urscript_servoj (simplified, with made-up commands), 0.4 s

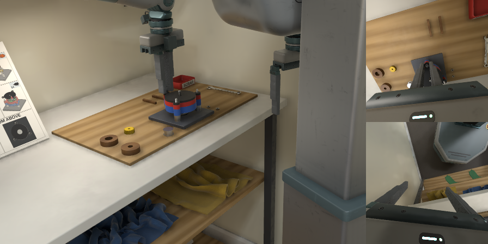R joints 6 38 -22 121 39 -106 36, 415 -317 31, 0 0 -100, 0 100 0, 128. L joints 77 10 -102 78 80 -73 -93, 626 -6 91, 0 1 -100, 29 -96 -1, 17. Torso joints 805. Base. Camera -481 467 486, 83 -39 -39, -45 -89 -7
right: servoj([0.0966, 0.6655, -0.3789, 2.1105, 0.6849, -1.8582, 0.6333])
right: rq_move(0)
left: servoj([1.3385, 0.1784, -1.7852, 1.3548, 1.3888, -1.2820, -1.6187])
left: rq_move(220)
set_torso([0.805])
set_base([0.000, 0.000, 0.0000])

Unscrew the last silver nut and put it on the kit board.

right: servoj([0.0982, 0.6662, -0.3772, 2.1143, 0.6879, -1.8628, 0.6350])
left: servoj([1.3763, 0.1743, -1.8419, 1.3620, 1.4316, -1.2356, -2.5073])
set_torso([0.803])
set_base([0.000, 0.000, 0.0002])
